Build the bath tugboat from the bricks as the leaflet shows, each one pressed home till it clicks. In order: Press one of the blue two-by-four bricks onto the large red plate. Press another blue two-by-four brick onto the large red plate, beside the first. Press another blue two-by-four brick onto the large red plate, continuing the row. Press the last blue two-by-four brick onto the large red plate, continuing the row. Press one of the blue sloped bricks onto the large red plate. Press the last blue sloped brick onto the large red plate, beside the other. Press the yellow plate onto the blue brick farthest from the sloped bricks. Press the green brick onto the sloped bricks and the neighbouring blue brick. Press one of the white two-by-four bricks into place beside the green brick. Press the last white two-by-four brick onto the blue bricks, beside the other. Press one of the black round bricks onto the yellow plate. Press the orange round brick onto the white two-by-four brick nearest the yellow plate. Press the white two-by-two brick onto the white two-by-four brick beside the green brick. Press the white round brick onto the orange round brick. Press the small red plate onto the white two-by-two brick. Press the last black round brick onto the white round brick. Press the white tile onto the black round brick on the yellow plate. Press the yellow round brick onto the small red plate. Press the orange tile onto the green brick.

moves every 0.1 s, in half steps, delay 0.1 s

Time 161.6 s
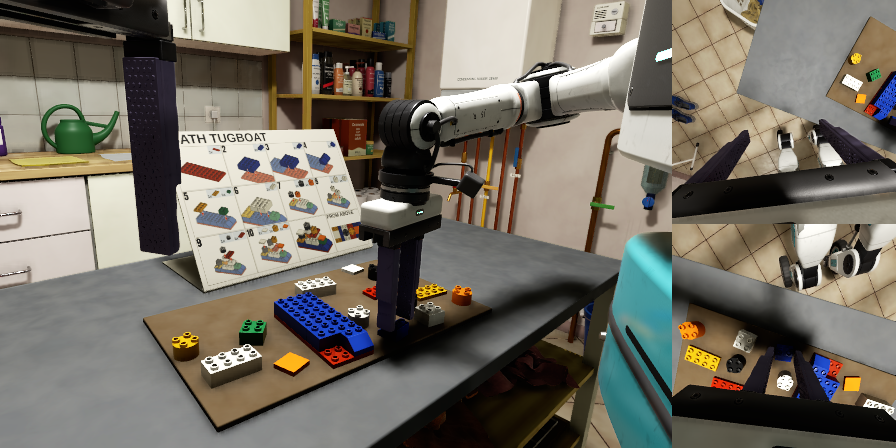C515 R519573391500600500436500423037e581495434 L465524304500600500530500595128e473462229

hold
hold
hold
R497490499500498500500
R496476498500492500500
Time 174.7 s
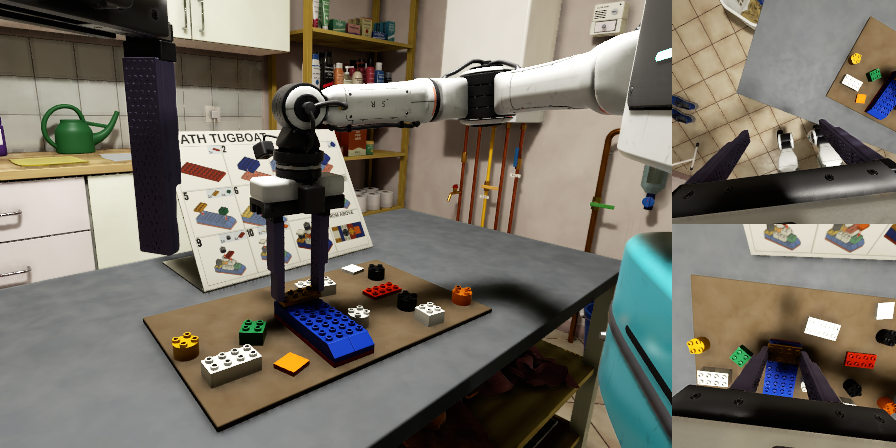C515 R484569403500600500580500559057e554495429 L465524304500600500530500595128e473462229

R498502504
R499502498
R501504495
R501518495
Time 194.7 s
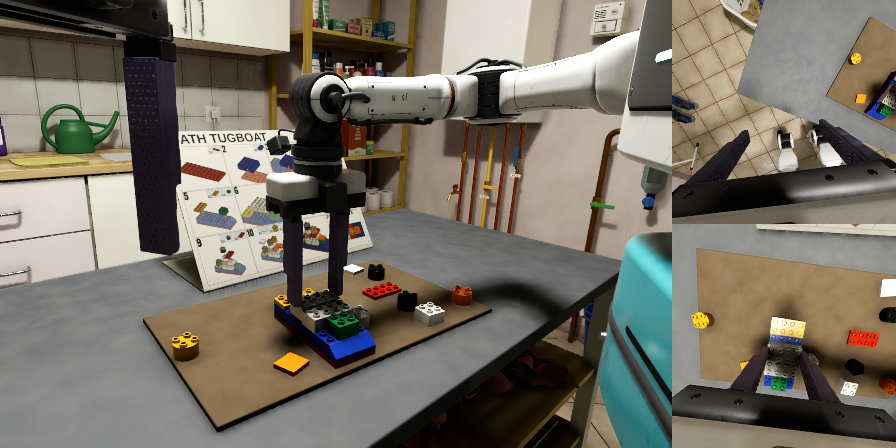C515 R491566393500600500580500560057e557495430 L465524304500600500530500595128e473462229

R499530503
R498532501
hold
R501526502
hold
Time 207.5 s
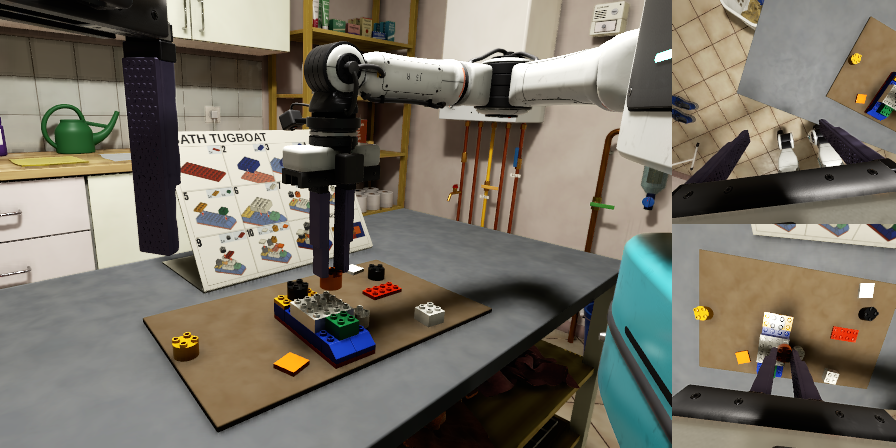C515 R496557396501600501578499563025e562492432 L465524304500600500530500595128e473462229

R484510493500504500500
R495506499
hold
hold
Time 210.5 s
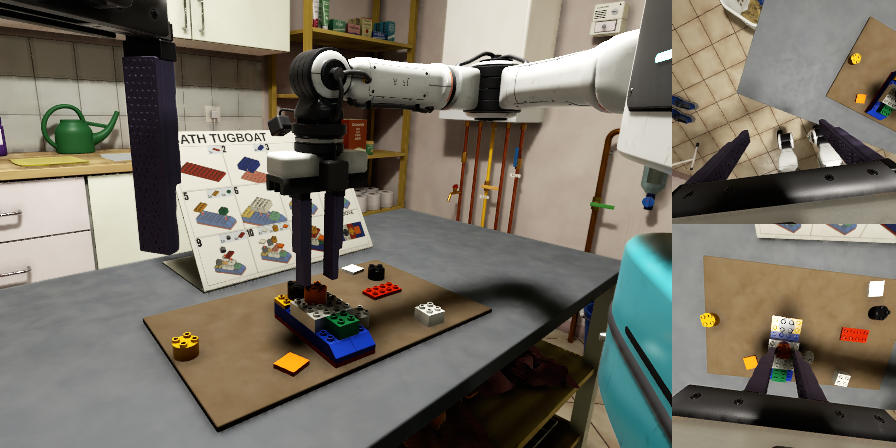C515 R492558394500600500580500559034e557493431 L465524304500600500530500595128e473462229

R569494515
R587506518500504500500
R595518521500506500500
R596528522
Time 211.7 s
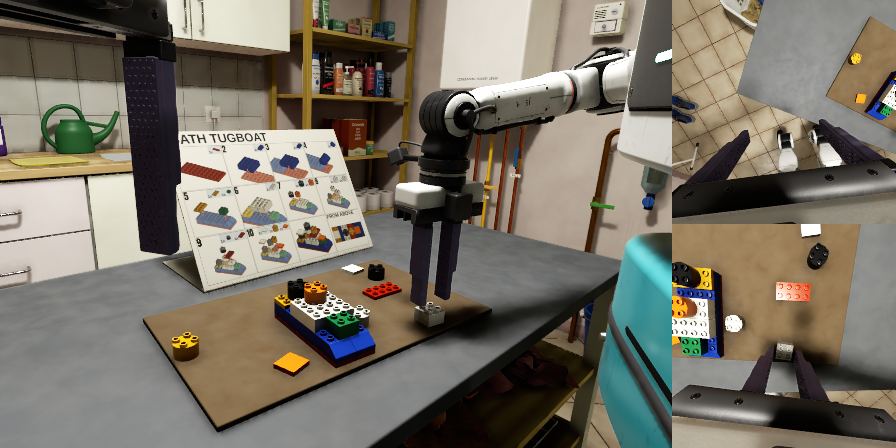C515 R534570403499600500584500554038e603489431 L465524304500600500530500596128e473462229

hold
hold
R498510501
R498520501
R500518500
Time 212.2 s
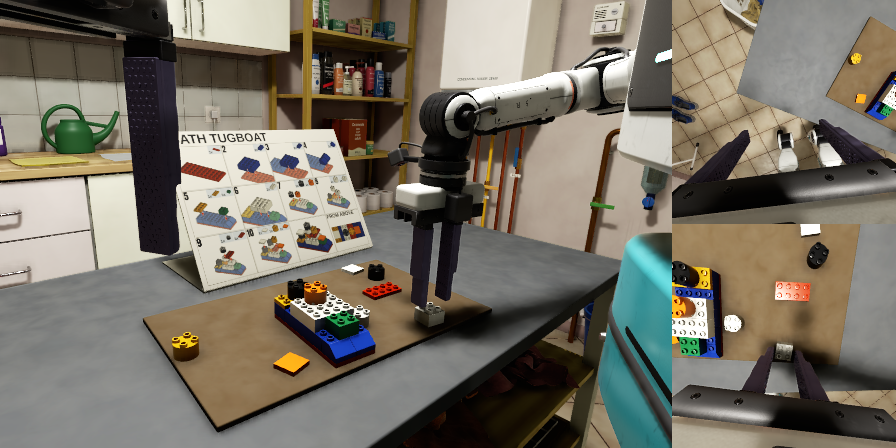C515 R534571404500600500584500554038e602489431 L465524304500600500530500595128e473462229

R500508500
R500502500
hold
hold
R500500500500500500462
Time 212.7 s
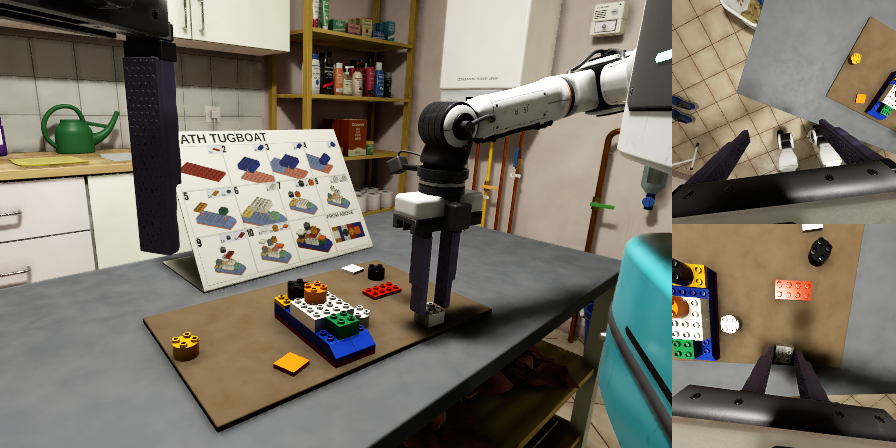C515 R534573404500600500584500554038e602489431 L465524304500600500530500595128e473462229

hold
hold
hold
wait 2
R500490500
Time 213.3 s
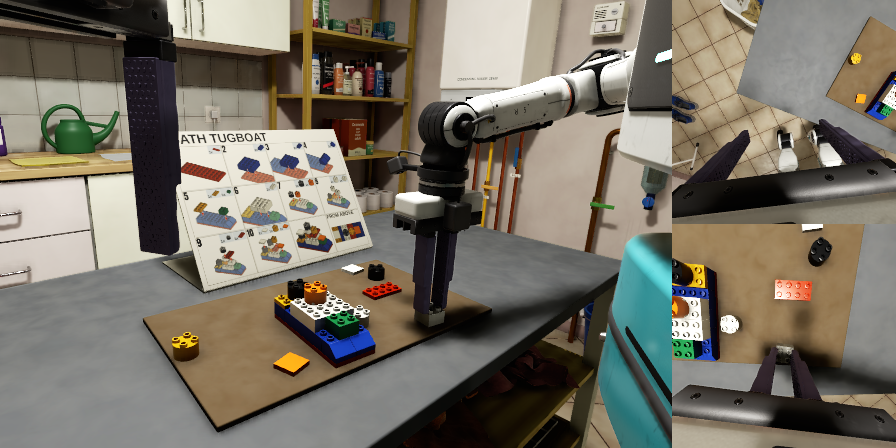C515 R534573404500600500584500554025e602489431 L465524304500600500530500595128e473462229

R497474499
R484460493
R462450483499498498500
R436448470499496498500
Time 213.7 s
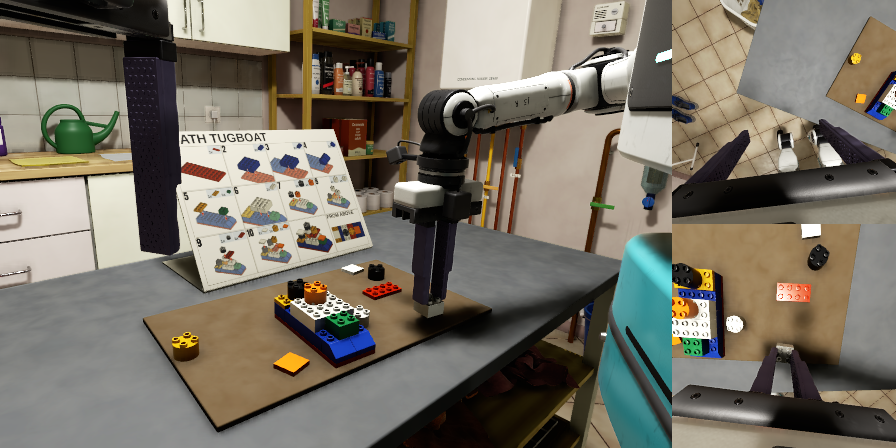C515 R532568403499600500584500554025e601489431 L465524304500600500530500595128e473462229

R409452459500496500500e383508518
R394462453500494500500e363504508
R393474452500494500500e369502498
R406490455501494502500
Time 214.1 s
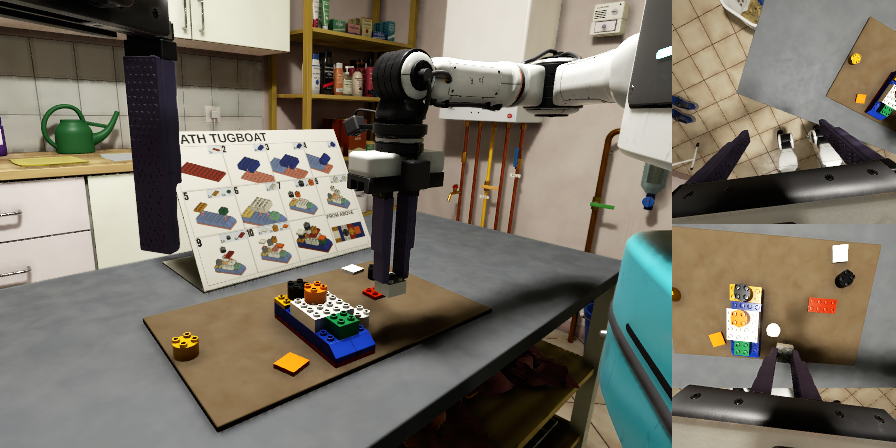C515 R514558395501600500582500557025e578491434 L465524304500600500530500595128e473462229

R427504466501496502500
R450512478499498503500
R472512488499498503500
R488508495
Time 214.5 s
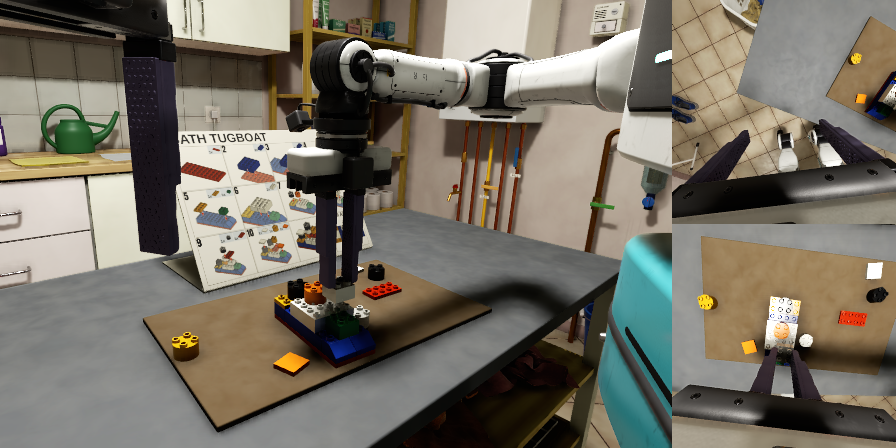C515 R498557387501600500580499560025e558492431 L465524304500600500530500595128e473462229

hold
R500502500
hold
hold
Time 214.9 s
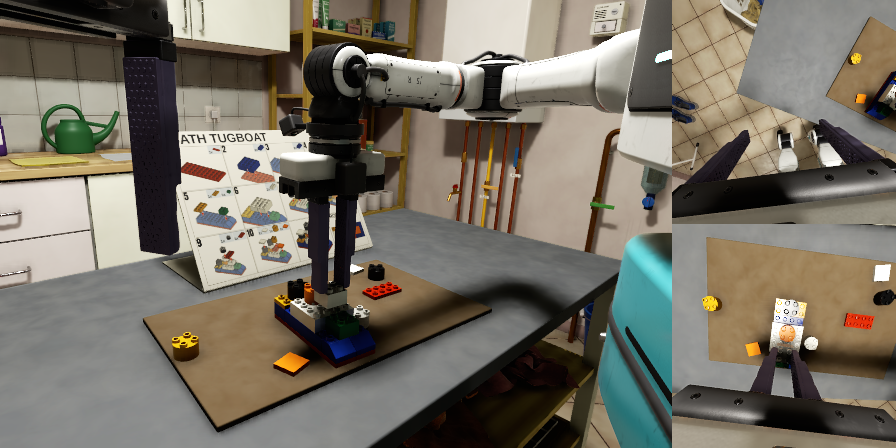C515 R497558386500600500580500560025e557493431 L465524304500600500530500595128e473462229

R498508504
R496514505
R496512505
R499506505
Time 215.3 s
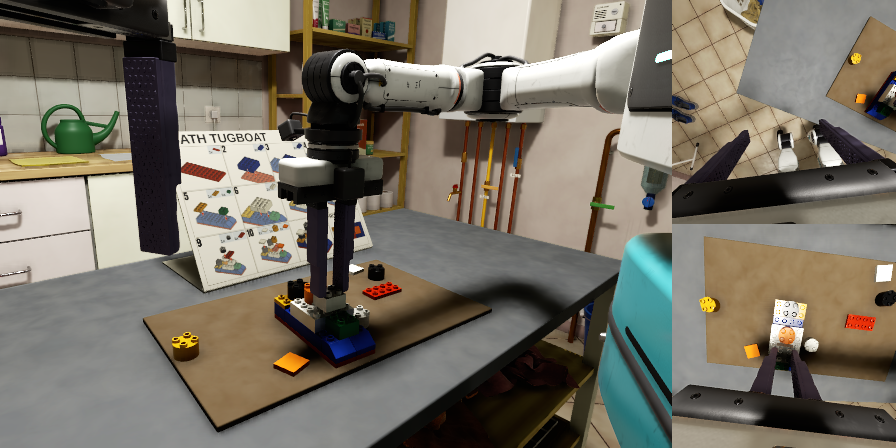C515 R496560387500600500580500560025e557493431 L465524304500600500530500595128e473462229

R499504505
R498502504
R497502499
R499504494
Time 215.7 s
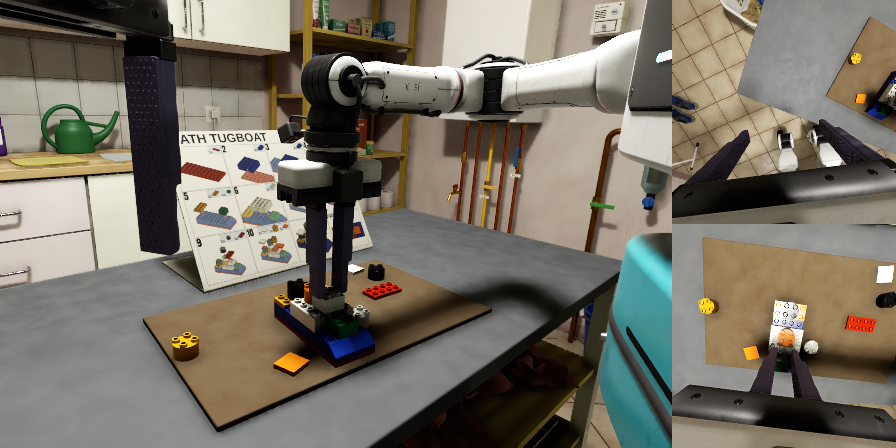C515 R496561388500600500580500560025e557494431 L465524304500600500530500595128e473462229

R500518496
R501530497
R502528499
hold
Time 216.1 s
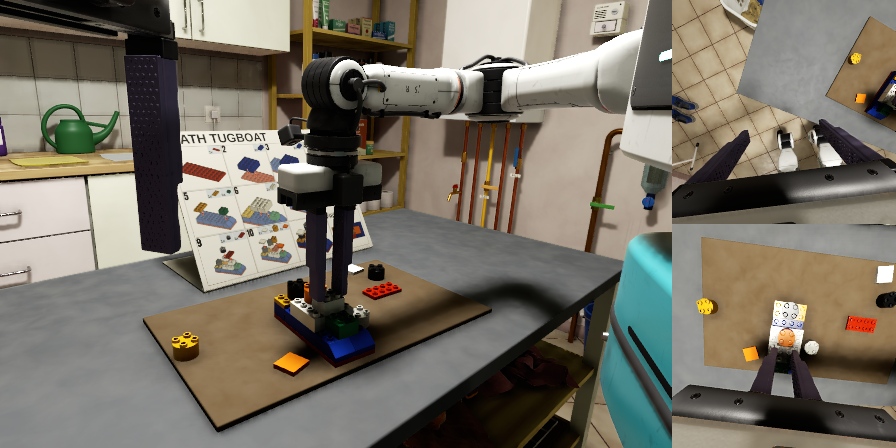C515 R496562388499600501580500560025e557494431 L465524304500600500530500595128e473462229

hold
hold
R501514497
R501502497499500498510
R501500497499500498509
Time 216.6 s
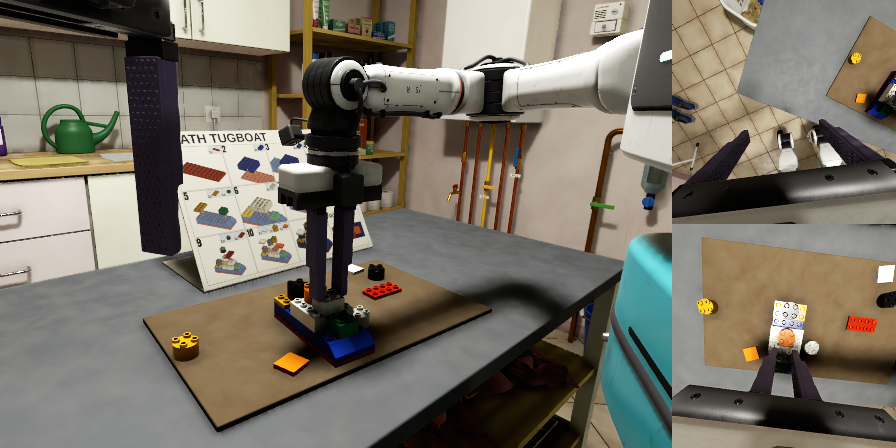C515 R496562388499600501580500560025e557494431 L465524304500600500530500595128e473462229

hold
hold
R500498500
R501484502
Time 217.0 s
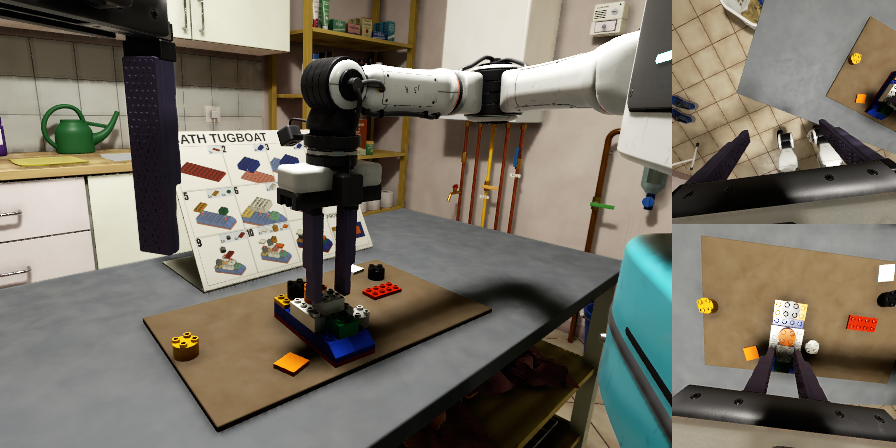C515 R496562387500600500580500560034e557494431 L465524304500600500530500596128e473462229

R503472505
R516476516
R531486528
R538500538500502500500
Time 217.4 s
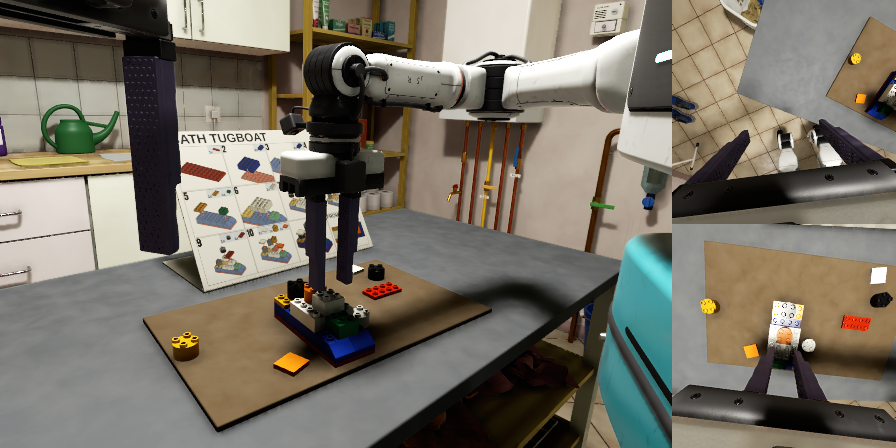C515 R497558388500600500580500560034e559493431 L465524304500600500530500595128e473462229

R542512540
R535530535
R524542525
R512534512
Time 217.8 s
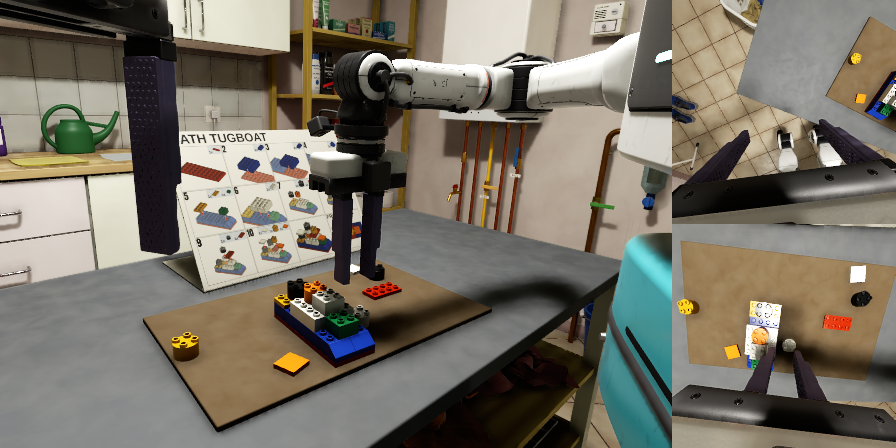C515 R505560397500600500581500559034e571493434 L465524304500600500530500595128e473462229

R505518504500502500500
hold
hold
hold
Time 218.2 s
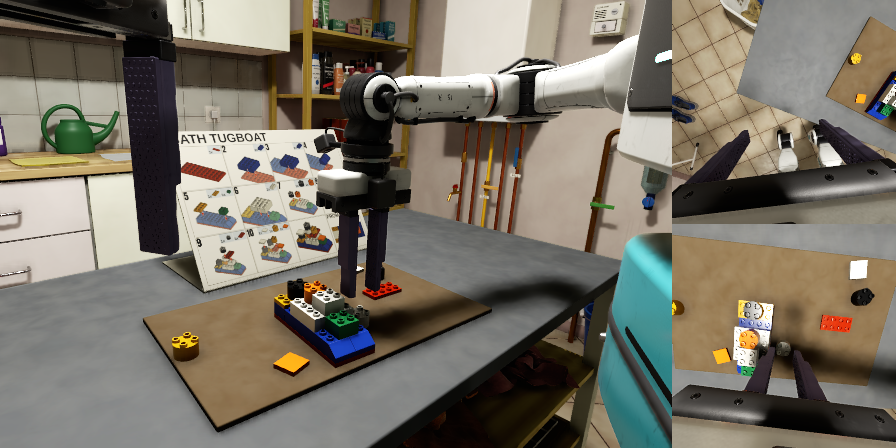C515 R507565399500600500581500559034e573494434 L465524304500600500530500595128e473462229

R499512498
R500524500
R500530500
R500526500
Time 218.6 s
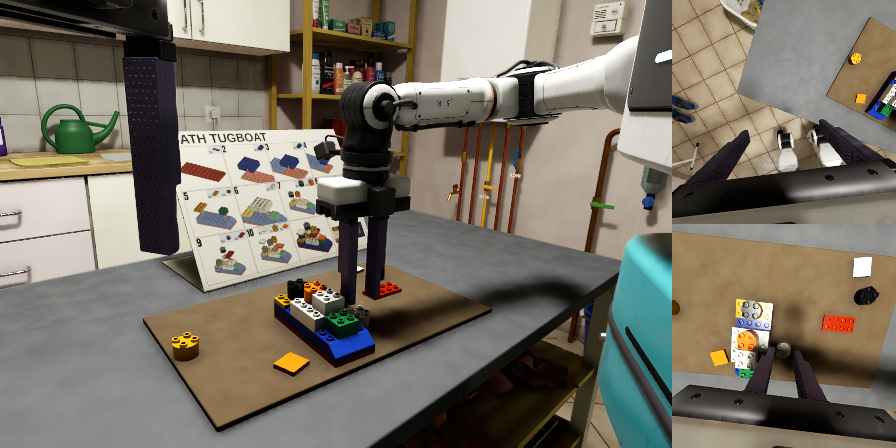C515 R507568399500600500581500558034e573494434 L465524304500600500530500595128e473462229

R500520500
R500516500
R500510500
hold
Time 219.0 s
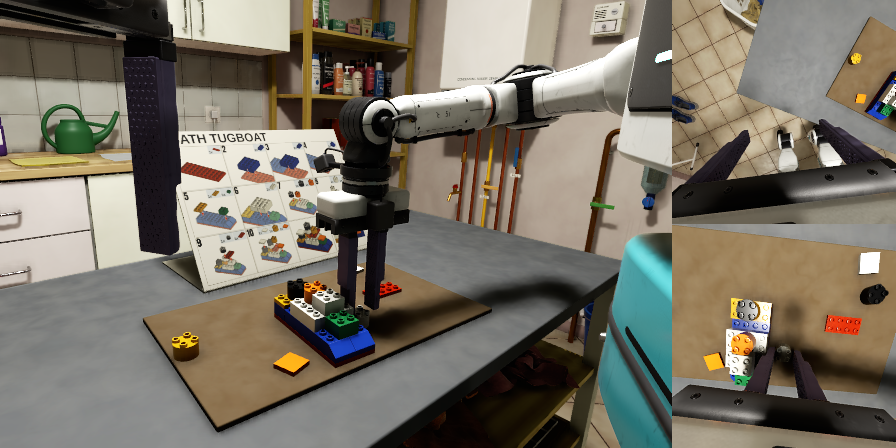C515 R507573399500600500581500558034e573496434 L465524304500600500530500595128e473462229

hold
R499502498500500500466
hold
R500500500
hold
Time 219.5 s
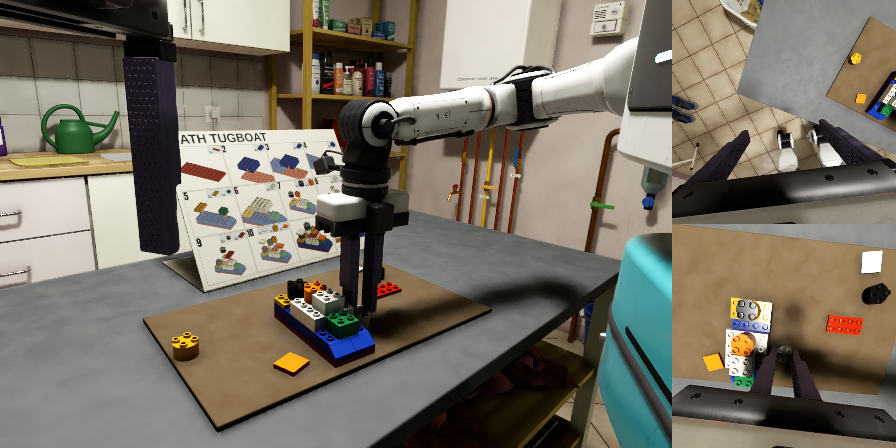C515 R507573398500600500581500558025e573496434 L465524304500600500530500595128e473462229

R500496500
R500482500
R500464500e504482502
R500444500
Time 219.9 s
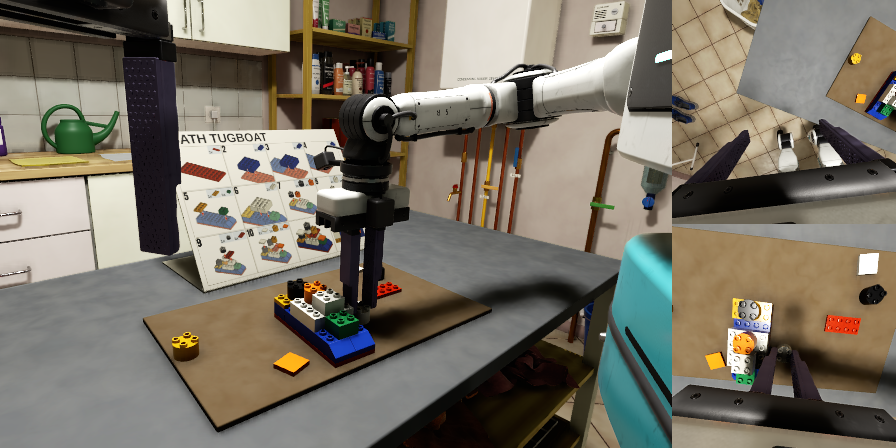C515 R507570398500600500581500558025e573496434 L465524304500600500530500595128e473462229

R497432499
R484430496
R467438491499498498500
R451458487
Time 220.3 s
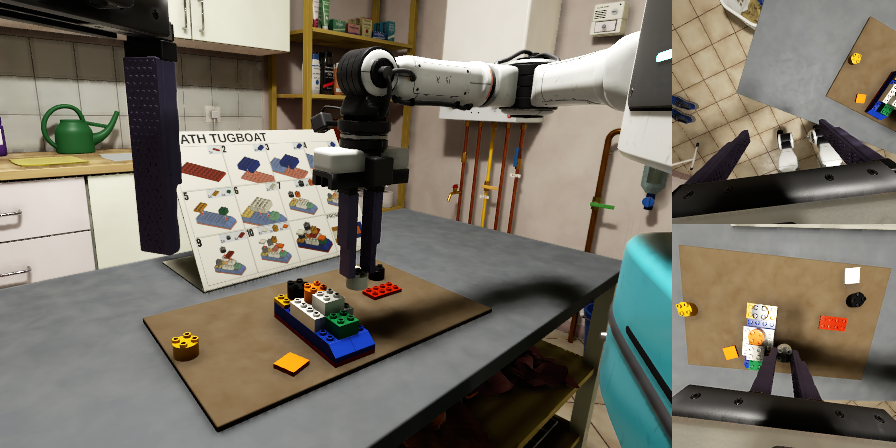C515 R506558398499600500581500558025e572491434 L465524304500600500530500595128e473462229

R443478485
R447498485
R458510488
R475514494
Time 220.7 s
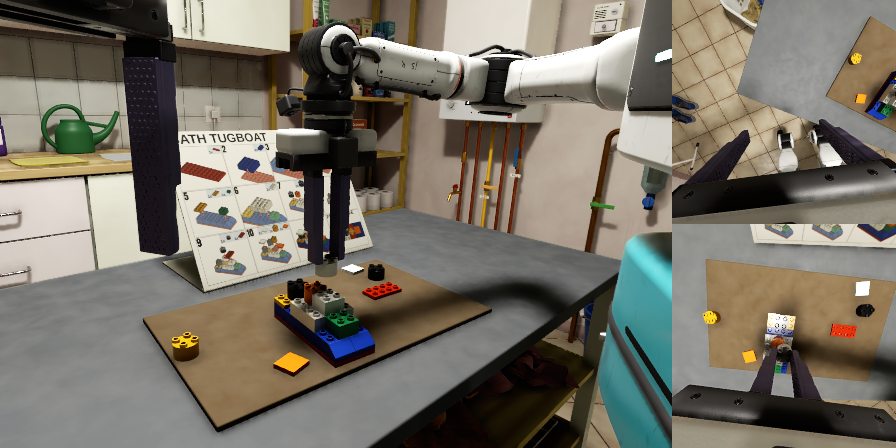C515 R495552395501600500581500559025e560491431 L465524304500600500530500595128e473462229

R487510498
R496506500
hold
hold
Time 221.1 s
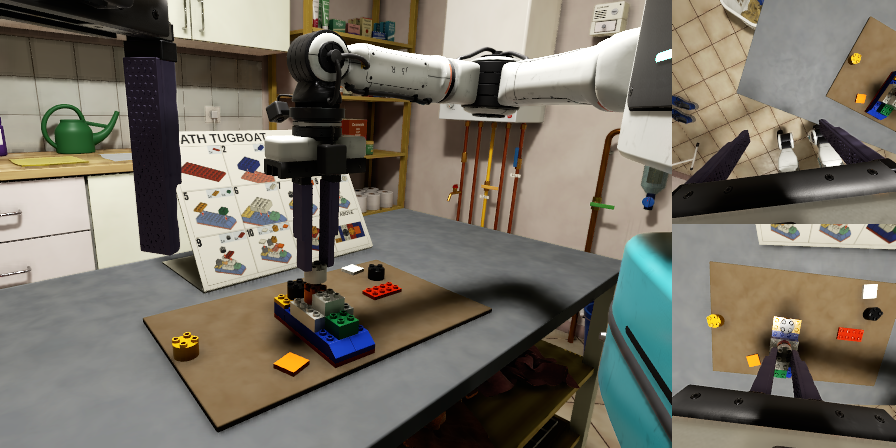C515 R491554394500600500581500559025e556492430 L465524304500600500530500595128e473462229

hold
R501506497
R501510495
R502510499500498500500
R502506503
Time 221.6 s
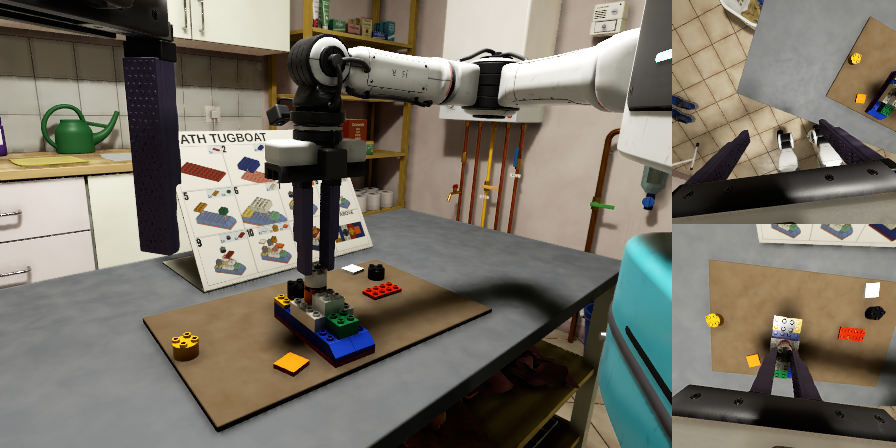C515 R491556393500600500580500559025e556492430 L465524304500600500530500595128e473462229

R499504505
hold
R499502498
R499504494
